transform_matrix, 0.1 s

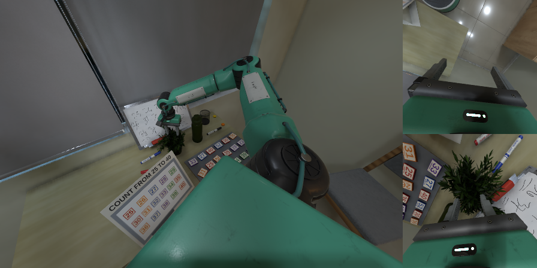R 591 -383 934, 0 0 -100, 84 55 0, 50. L 504 497 1304, 0 0 -100, 0 100 0, 110. Base. Head -50 45. Camera 107 -62 1486, 45 -54 -71, -77 -64 0
right matrix: -0.545 0.838 -0.001 0.591 0.838 0.545 -0.004 -0.383 -0.002 -0.003 -1.000 0.934; gripper: 0.050
left matrix: -1.000 0.000 -0.002 0.504 0.000 1.000 -0.001 0.497 0.002 -0.001 -1.000 1.304; gripper: 0.110
base: 0.000 0.000 0.000
head: -0.876 0.790

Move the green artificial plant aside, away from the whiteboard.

right matrix: -0.549 0.836 -0.001 0.590 0.836 0.549 -0.003 -0.381 -0.002 -0.003 -1.000 0.931
left matrix: -1.000 0.000 -0.001 0.504 0.000 1.000 -0.001 0.497 0.001 -0.001 -1.000 1.304
